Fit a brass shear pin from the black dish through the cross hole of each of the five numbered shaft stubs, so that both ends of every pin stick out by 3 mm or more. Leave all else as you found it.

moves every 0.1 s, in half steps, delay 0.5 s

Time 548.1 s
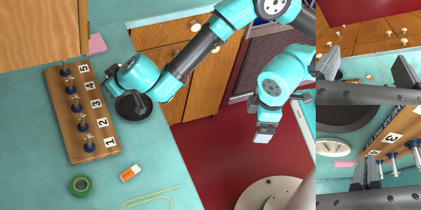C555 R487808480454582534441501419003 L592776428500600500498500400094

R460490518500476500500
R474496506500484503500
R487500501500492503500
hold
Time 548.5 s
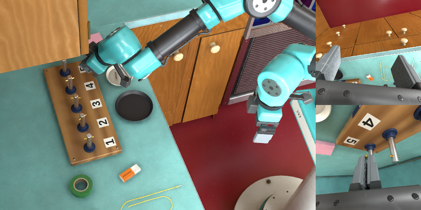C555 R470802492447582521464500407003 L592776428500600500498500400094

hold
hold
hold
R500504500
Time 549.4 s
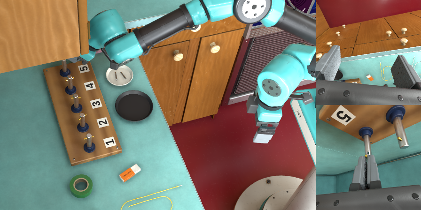C555 R460799496443582510483500402003 L591776428500600500498500400094

R498510499
R497508500
R496504502
R497500500
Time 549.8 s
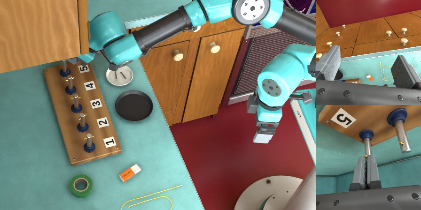C555 R460802496444582510483500402003 L591776428500600500498500400094

R496500499
R496500499
R496500502
R496500502
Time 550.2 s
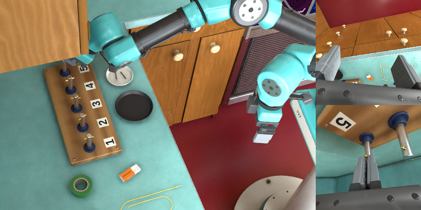C555 R460804496444582510483500401003 L592776428500600500498500400094

R494500501
hold
R497500500
hold
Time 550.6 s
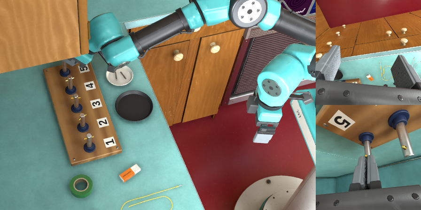C555 R459804496444582510483500401003 L592776428500600500498500400094

hold
R500500500
hold
hold
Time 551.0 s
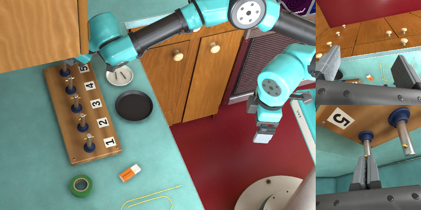C555 R458804497444582510483500401003 L592776428500600500498500400094

hold
hold
hold
R500500500500500500510
R500500500500500500507
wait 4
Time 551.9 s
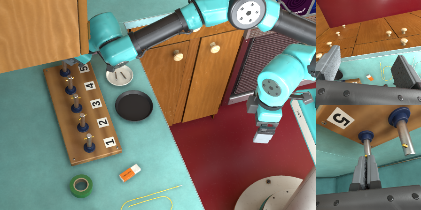C555 R458803497444582510483500401003 L591776428500600500498500400094

R517506497
R536512494
R545518492
R542524493500500500490
R527520497
R508512499
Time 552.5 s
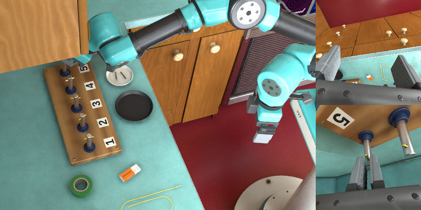C555 R458803497444582510483500401010 L591776428500600500498500400094

R496506499
R489500502
R483500503
R480500503
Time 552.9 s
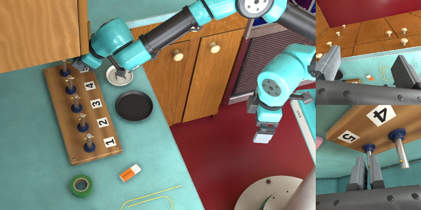C555 R466807495444582510483500402005 L591776428501600500498500400094

R483500503
R489500502
R494500501
hold
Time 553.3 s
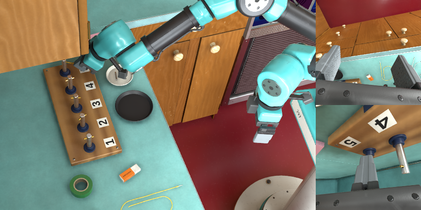C555 R466809495444582510483500401000 L592776428500600500498500400094

hold
hold
hold
R514498498
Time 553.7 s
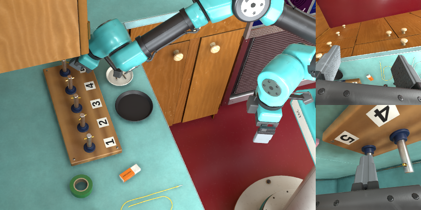C555 R463809496444582510483500402000 L591776428500600500498500400094

R528490495500500500540
R539466493500500500540
R542446493500500500540
R536438494500500500540
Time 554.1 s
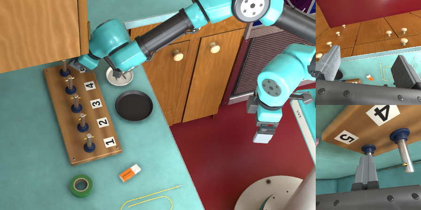C555 R463809496444582510483500402000 L591776428500600500498500400094

R528446495
R518458495500500500500
R511474498
R504490501
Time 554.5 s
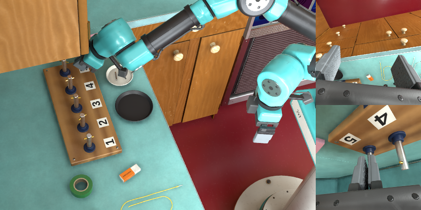C555 R468806495444582510483500401009 L591776428501600500498500400094

hold
hold
hold
hold
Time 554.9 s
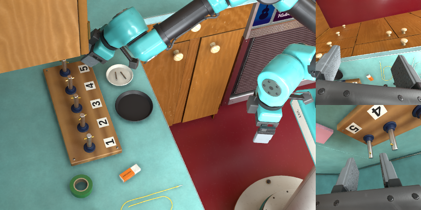C555 R474794494443582510483500401045 L592776428501600500498500400094

hold
hold
hold
hold
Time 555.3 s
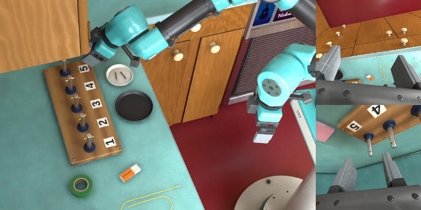C555 R475792494444582510483500402049 L592776428500600500498500400094

hold
hold
hold
hold
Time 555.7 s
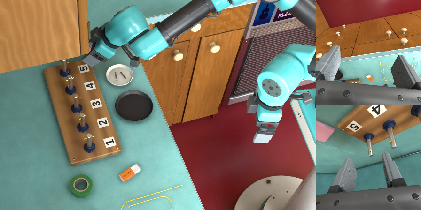C555 R475792494444582510483500402049 L592776428500600500498500400094

hold
hold
hold
hold
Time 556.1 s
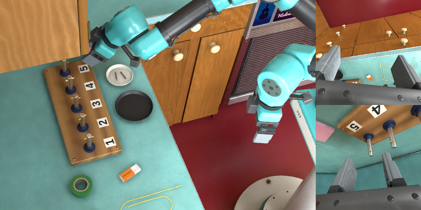C555 R475792494444582510483500402049 L592776428500600500498500400094

done
